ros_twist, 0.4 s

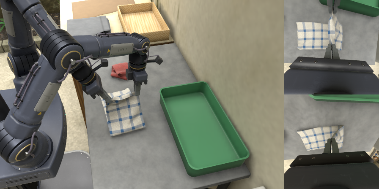R 502 -2 970, -6 -13 -99, 10 -99 13, 4. L 377 -12 968, 47 -11 -88, 2 -99 14, 3. Base. Camera 357 -705 1714, 16 67 -73, 97 -23 0

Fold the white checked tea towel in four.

right_twist: {linear: {x: -0.013, y: 0.184, z: -0.138}, angular: {x: -0.09, y: -0.01, z: 0.00}}
right_gripper: {position: 0.001}
left_twist: {linear: {x: -0.012, y: 0.183, z: -0.135}, angular: {x: -0.10, y: 0.05, z: -0.04}}
left_gripper: {position: 0.000}
cmd_vel: {linear: {x: 0.000, y: 0.000}, angular: {z: 0.000}}
